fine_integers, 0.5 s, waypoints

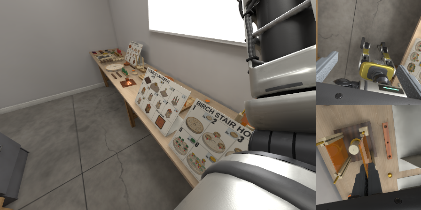R 116 -597 1111, 0 0 -100, 0 100 0, 3. L 305 152 1409, 0 0 -100, 0 -100 0, 110. Base. Head -35 40. Camera 110 -49 1372, 63 -44 -64, -57 -82 0
11615,-59720,111055,-45,31396,6,267,30547,15222,140875,-31409,-6,18,11000,0,0,0,-6091,6964

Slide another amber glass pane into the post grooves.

11639,-59634,104179,-40,31399,-9,0,30539,15238,140874,-31408,-6,19,11000,-2,0,-1,-6082,6962
